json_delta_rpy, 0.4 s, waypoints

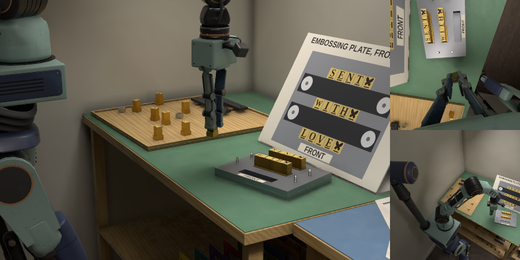R 384 -257 112, -1 1 -100, -88 -47 0, 15. Base. Camera -292 -1476 498, 44 85 -28, 89 -46 -2

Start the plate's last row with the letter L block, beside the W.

{"arm": {"position": {"x": 14.3, "y": -100.8, "z": -7.3}, "rotation": {"roll": -0.7, "pitch": -0.2, "yaw": -10.0}, "grip": 0.00}, "base": {"forward": -0.1, "left": 0.0, "turn_left": 0.0}}
